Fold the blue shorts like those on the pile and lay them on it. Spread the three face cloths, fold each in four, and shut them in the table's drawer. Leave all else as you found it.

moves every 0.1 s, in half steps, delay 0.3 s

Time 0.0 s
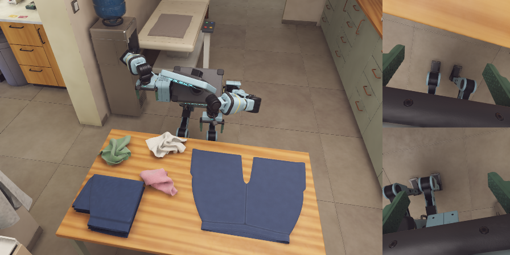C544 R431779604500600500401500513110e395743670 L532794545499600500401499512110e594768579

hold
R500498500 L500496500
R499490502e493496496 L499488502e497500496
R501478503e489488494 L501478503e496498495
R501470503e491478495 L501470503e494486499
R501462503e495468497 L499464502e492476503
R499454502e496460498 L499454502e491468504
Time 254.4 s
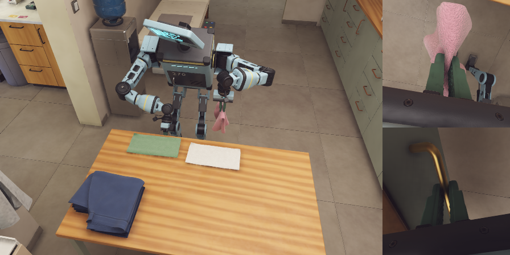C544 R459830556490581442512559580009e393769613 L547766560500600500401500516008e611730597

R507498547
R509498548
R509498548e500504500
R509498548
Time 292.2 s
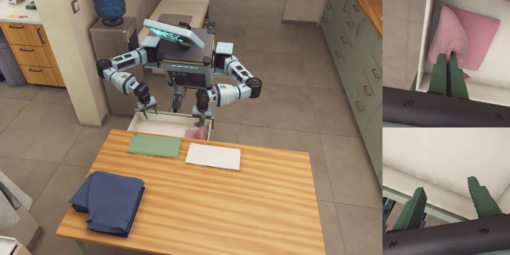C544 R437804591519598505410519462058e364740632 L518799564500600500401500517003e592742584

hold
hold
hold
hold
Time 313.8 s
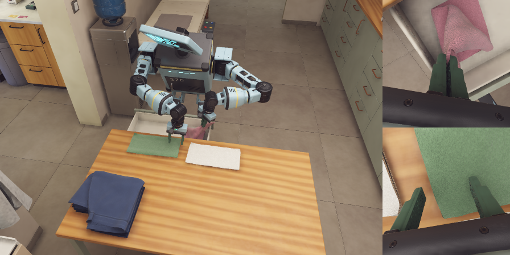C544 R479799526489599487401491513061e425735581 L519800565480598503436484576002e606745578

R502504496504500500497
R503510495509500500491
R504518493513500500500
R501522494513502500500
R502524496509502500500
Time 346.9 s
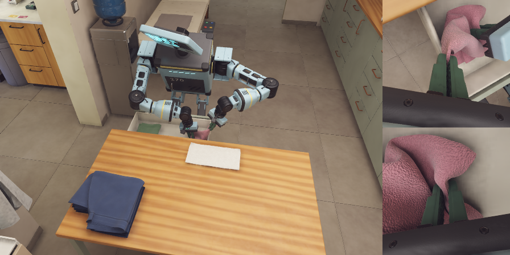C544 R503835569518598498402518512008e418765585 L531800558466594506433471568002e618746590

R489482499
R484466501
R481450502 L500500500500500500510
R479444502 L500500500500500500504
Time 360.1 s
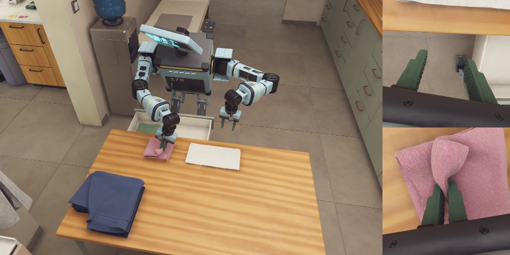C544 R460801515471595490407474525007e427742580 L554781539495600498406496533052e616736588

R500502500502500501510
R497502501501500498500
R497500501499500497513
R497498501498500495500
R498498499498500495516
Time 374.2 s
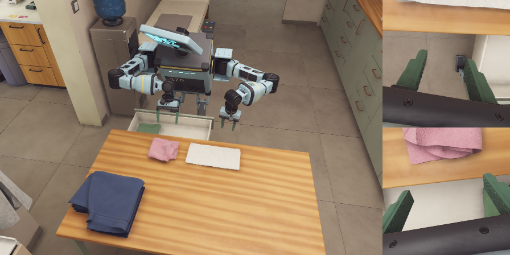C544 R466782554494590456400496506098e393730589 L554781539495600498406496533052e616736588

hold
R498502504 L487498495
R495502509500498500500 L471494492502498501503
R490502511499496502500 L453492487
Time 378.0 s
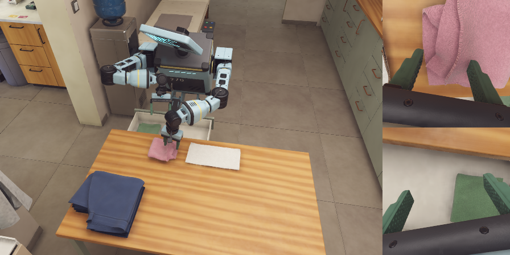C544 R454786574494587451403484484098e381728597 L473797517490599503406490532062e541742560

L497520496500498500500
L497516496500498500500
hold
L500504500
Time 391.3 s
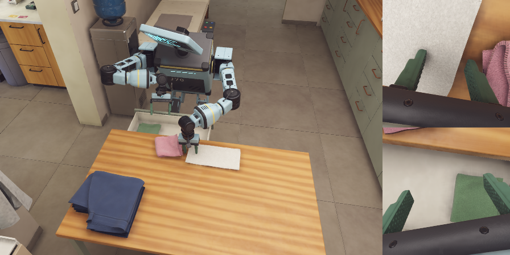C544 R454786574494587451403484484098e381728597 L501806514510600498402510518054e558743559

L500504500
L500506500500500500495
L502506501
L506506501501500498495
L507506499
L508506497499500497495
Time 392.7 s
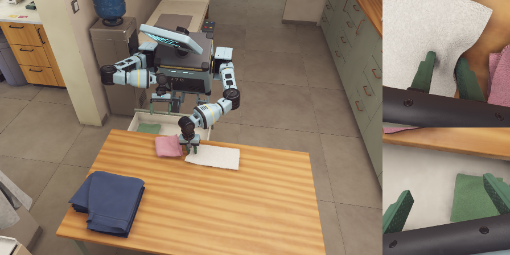C544 R454786574494587451403484484098e381728597 L503806514514599498403514518031e558743559

L510506498
L507506499500500500492
L510504498
L507506499502500501493
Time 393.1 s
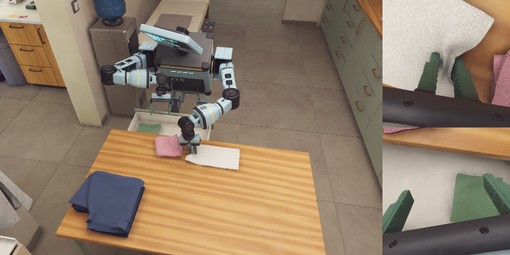C544 R454786574494587451403484484098e381728597 L505806514517599497403517518020e558743559

L507506499502500501494
L506506501
hold
L505506498
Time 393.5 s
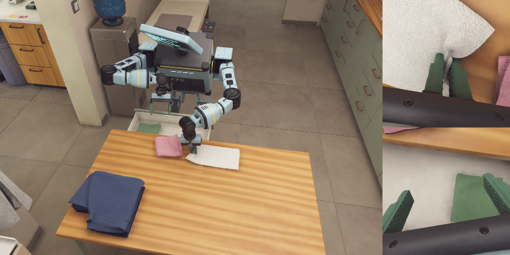C544 R454786574494587451403484484098e381728597 L506806513517598497403517518009e559742559

hold
L503506499
hold
hold
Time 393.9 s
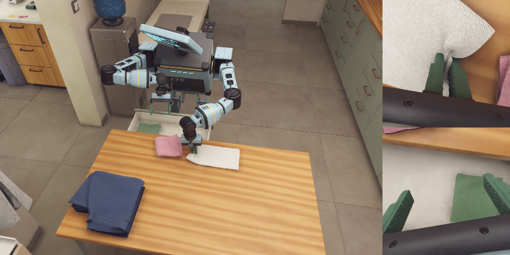C544 R454786574494587451403484484098e381728597 L507806513516599497403517518009e560742559

L505496498
L510482498501500503500
L517466498501500507500
L520456497502500510500
L522454496502500510500
L524456497502500510500
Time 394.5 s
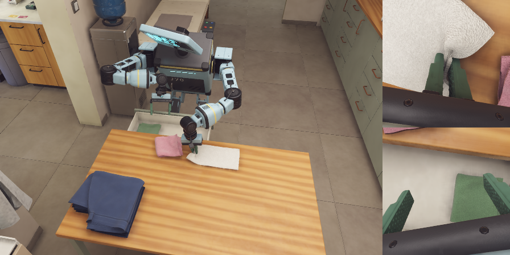C544 R454786574494587451403484484098e381728597 L508804513516599497403516518009e561742559

L527460496502500510500
L532460494502500510500
L535462493503500511500
L537466494503500511500e534484508
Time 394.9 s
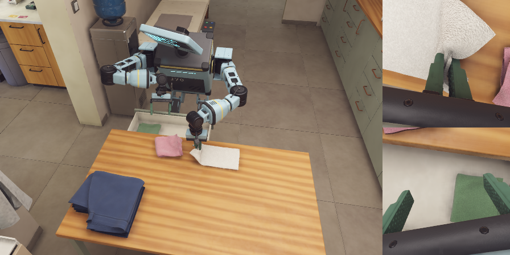C544 R454786574494587451403484484098e381728597 L513795512509600498402509518009e568738560

L539472493503500508500e535486511
L542476493502500510500e537490512
L545478492502500510500e539496516
L548482491502500510500
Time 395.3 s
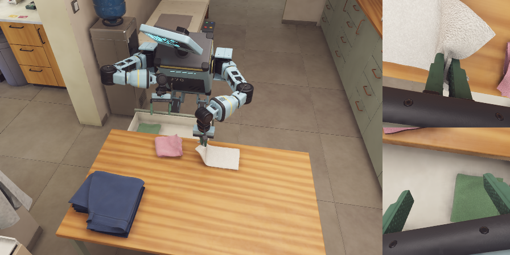C544 R454786574494587451403484484098e381729597 L520786511501600500402501518008e576735562

L548492491503500511500
L547500493503500511500
L548504491502500510500
L548506491502500510500
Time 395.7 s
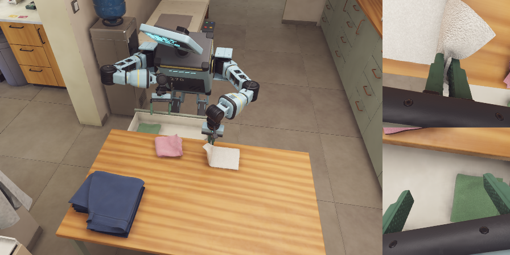C544 R454786574494587451403484484098e381728597 L529782509495600501402495518008e584733565

L539508493502500510500
L527508496501500507500
L513506497
L503502499
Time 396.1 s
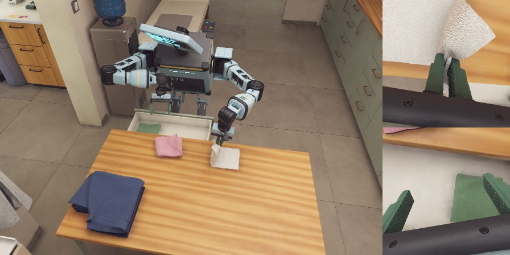C544 R454786574494587451403484484098e381728597 L541782507486599503403486518008e591735568

hold
hold
hold
hold
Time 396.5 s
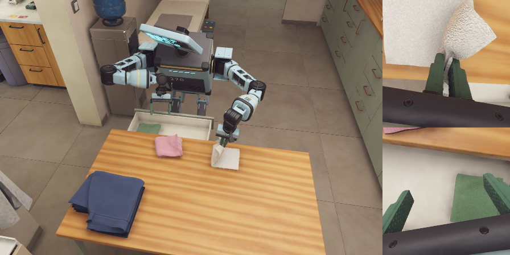C544 R454786574494587451403484484098e381728597 L544783506483599503403483518008e594737570

hold
L507506499501500503500
L515512497502500505500
L525520495501500507500
L531524493502500510500
L531530493502500510500
L526532493502500510500
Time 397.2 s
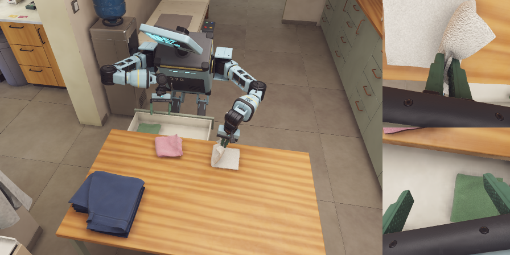C544 R454786574494587451403484484098e381728597 L545784506482598504403482518008e595737570

L522534496502500510500
L520534497502500510500
L518538496502500510500
L518538496501500507500
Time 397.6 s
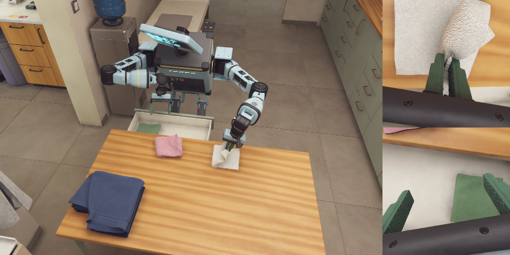C544 R454786574494587451403484484098e381728597 L552790505476597505405475518008e598741572

L513532497501500507500
L507524499
L503512499501500503500
hold
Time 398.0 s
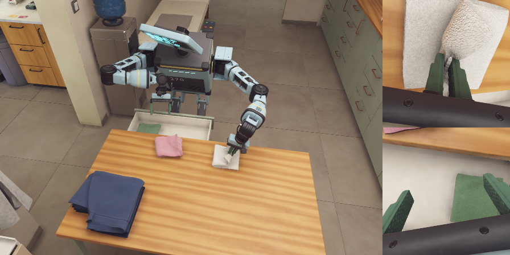C544 R454786574494587451403484484098e381728597 L556799504469595506407468517008e599746573

L500504500
hold
hold
L502502501499500497500
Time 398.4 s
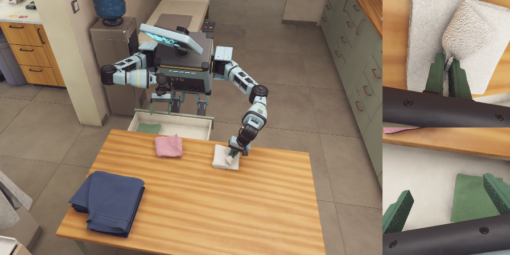C544 R454786574494587451403484484098e381728597 L557802504466594506408466517008e599747573

L504502500500500496510
L507502499500500496500
L508500497498500495516
L508498497497500492500
L510498498497500492512
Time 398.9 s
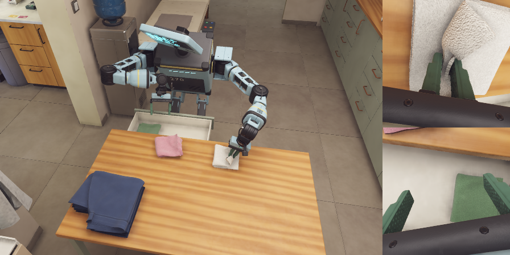C544 R454786574494587451403484484098e381728597 L558802504468595506407468517018e599747573

L510498498499500493500
L510498498499500493512
L508498497499500493500
L510498498499500493512
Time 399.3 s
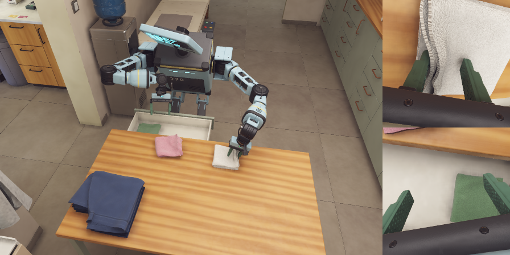C544 R454786574494587451403484484098e381728597 L560802503473596505406472518042e599746573

L509500500497500492500
L509500500497500492506
L507498499499500493500
L505498498
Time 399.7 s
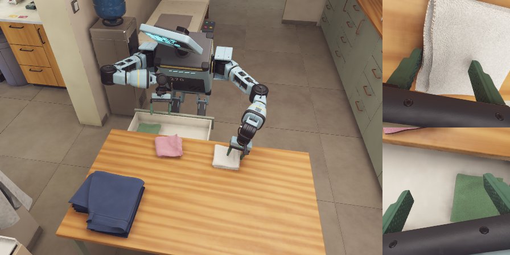C544 R454786574494587451403484484098e381728597 L562801503479598504404478518066e599745573

hold
hold
hold
L500506500501498498500
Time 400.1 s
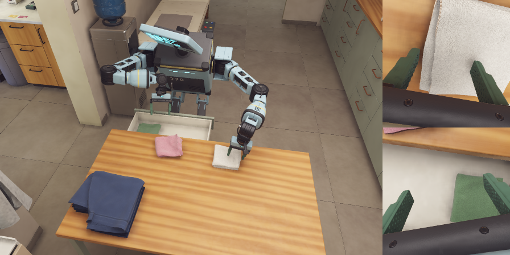C544 R454786574494587451403484484098e381728597 L564801503483598503403482518072e599745573

L501512498
L501516498499500497500
L501520498499500497500
L501518498499498497500
L501514498
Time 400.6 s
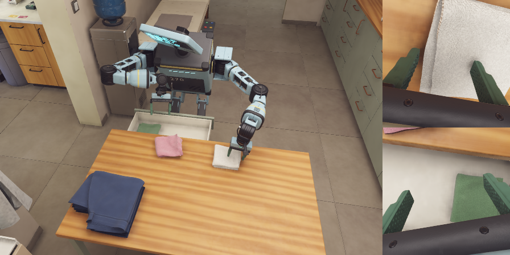C544 R454786574494587451403484484098e381728597 L564803502484599503403483517072e599745573

hold
hold
hold
L500506500500500500495
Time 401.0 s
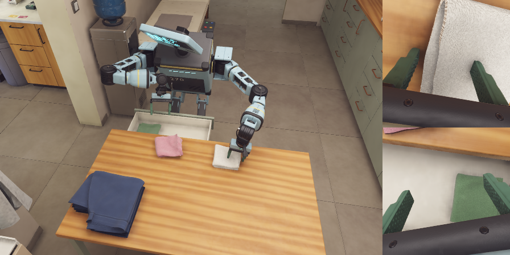C544 R454786574494587451403484484098e381728597 L564805502485599503403485517072e598746573

L497506501500500500491
L496506500502500501500
L495506502501500503495
L493506501501500503500
L495506502501500503495
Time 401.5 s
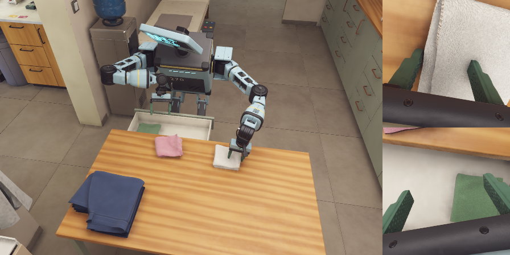C544 R454786574494587451403484484098e381728597 L563806502484599503403484517063e598746573

L492506503501500503500
L495506502501500503495
L493506501502500505500
L495506502502500505496e504498502
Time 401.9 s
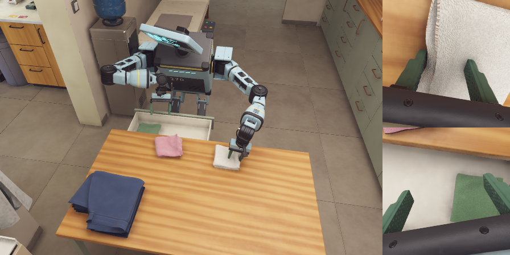C544 R454786574494587451403484484098e381728597 L562806502482598503403481517053e598747573

L492506503502500505500
L492506503502500505494
L490506502501500507500
L495506502501500507496
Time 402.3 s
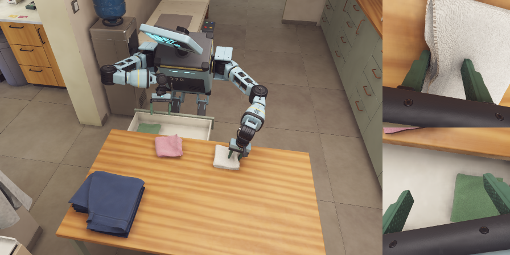C544 R454786574494587451403484484098e381728597 L561805503478598504404478516044e599747573

L493506501503500506500
L493506501502500505494
L492506503
L495504502502500501495
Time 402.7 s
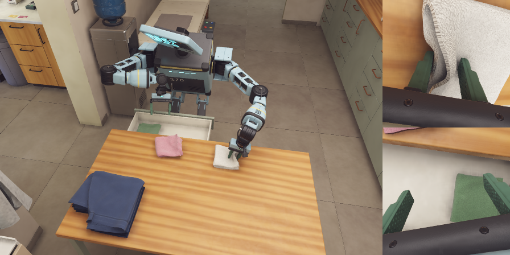C544 R454786574494587451403484484098e381729597 L560805503474596504405474516035e599747573

L495504502
L493504501500500500494
L493504501
L495506502500500500490
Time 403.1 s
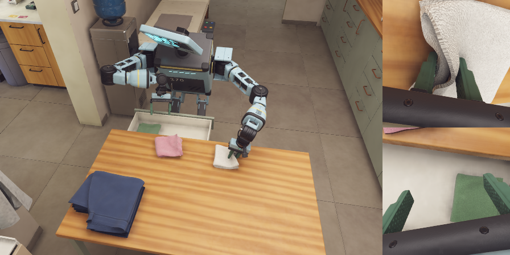C544 R454786574494587451403484484098e381729597 L559805503471596505406471516026e599748573

L492504503
L493506501501500498492
L496508500501500498492
L497508501500500500493
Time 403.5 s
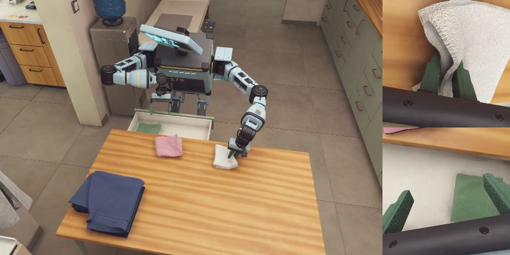C544 R454786574494587451403484484098e381729597 L558805503471596505406470516016e599747573

L500508500500500500493
L500508500500500500493
hold
hold
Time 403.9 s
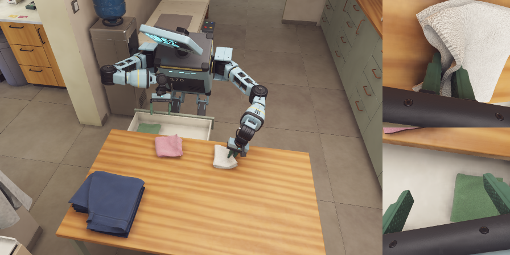C544 R454786574494587451403484484098e381729597 L557804503471596505406471516014e599747573

hold
L498498499
L497488501501502498500
L495476502500502496500
L490464502500500496500
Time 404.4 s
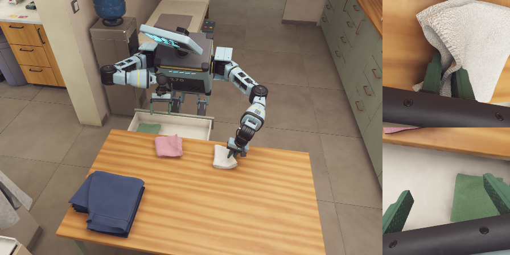C544 R454786574494587451403484484098e381729597 L557804504471596504406471516013e599747573

L489460503
L488462505499500497500
L487464504498500495500
L485464503499500493500
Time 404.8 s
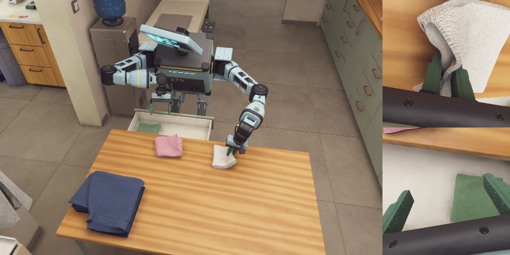C544 R454786574494587451403484484098e381729597 L555798504473596505405473516013e599745572

L483466507499500493500
L480466508499500493500
L478468509499500493500
L478468509499500493500
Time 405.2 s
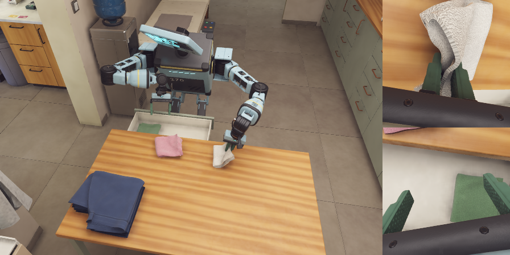C544 R454786574494587451403484484098e381729597 L552790505477597504404477516013e598741572

L475470510499500493500
L474472511499500493500
L478478509499500493500
L483484507
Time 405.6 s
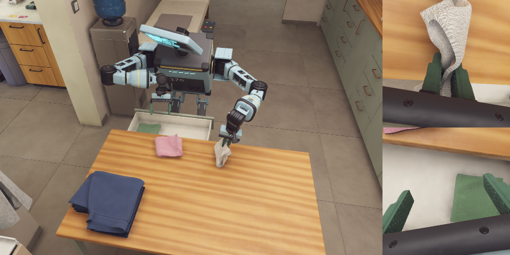C544 R454786574494587451403484484098e381729597 L548784506482598503403481516013e596738571

hold
L497498501
hold
hold
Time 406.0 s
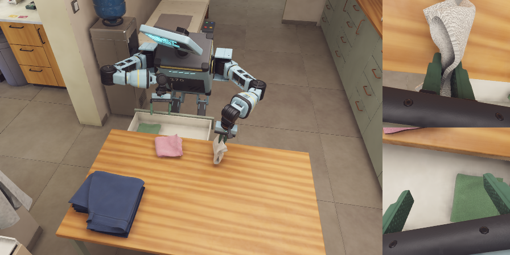C544 R454786574494587451403484484098e381729597 L543779509486599503402486516013e594735570

hold
hold
hold
hold
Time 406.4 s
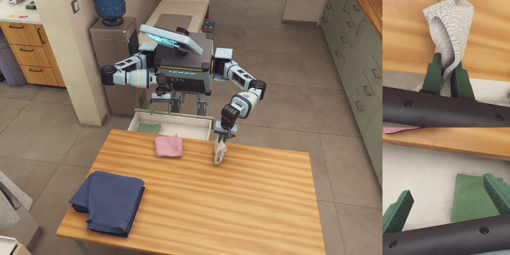C544 R454786574494587451403484484098e381729597 L543779509486599503402486516013e594735569

hold
hold
hold
hold
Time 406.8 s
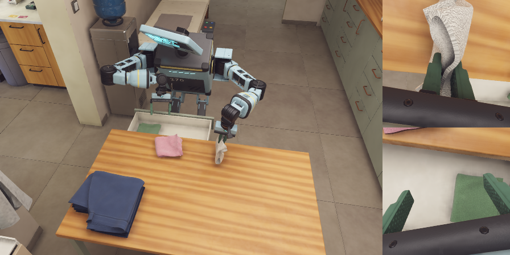C544 R454786574494587451403484484098e381729597 L543779508486599503402486516013e594735569

hold
hold
hold
hold
